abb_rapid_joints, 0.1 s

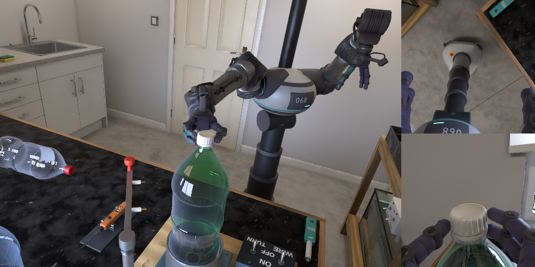R joints 124 26 -55 56 -40 47 157, 475 -549 387, 95 -31 0, -31 -95 0, 28, tips 0 -20 96, 8 21 96, -8 18 96. L joints 140 -15 60 33 150 110 -44, 324 -36 416, 0 0 -100, 0 -100 0, 83, tips 0 50 96, 8 -49 97, -8 -49 97. Torso joints 407. Camera 864 -734 615, -81 36 -45, 37 93 8
T_ROB_R: MoveAbsJ [123.8,25.9,-54.7,56.3,-39.8,47.2,156.8], vmax, fine, tool0;
T_ROB_R: g_MoveTo 27.8;
T_ROB_R: Set_thumb [0.0,-19.6,95.6];
T_ROB_R: Set_index [7.6,20.7,96.5];
T_ROB_R: Set_middle [-7.6,18.3,96.4];
T_ROB_L: MoveAbsJ [139.5,-15.1,60.1,33.4,150.4,109.8,-43.8], vmax, fine, tool0;
T_ROB_L: g_MoveTo 83.2;
T_ROB_L: Set_thumb [0.0,50.0,96.0];
T_ROB_L: Set_index [7.6,-49.3,96.7];
T_ROB_L: Set_middle [-7.6,-49.3,96.7];
Set_torso [406.8];

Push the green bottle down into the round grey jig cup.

T_ROB_R: MoveAbsJ [124.0,20.5,-55.3,62.1,-30.3,40.2,150.8], vmax, fine, tool0;
T_ROB_R: g_MoveTo 34.7;
T_ROB_R: Set_thumb [0.0,-24.7,95.6];
T_ROB_R: Set_index [7.6,25.2,96.5];
T_ROB_R: Set_middle [-7.6,23.3,96.4];
T_ROB_L: MoveAbsJ [139.5,-15.0,60.1,33.8,150.4,109.6,-43.7], vmax, fine, tool0;
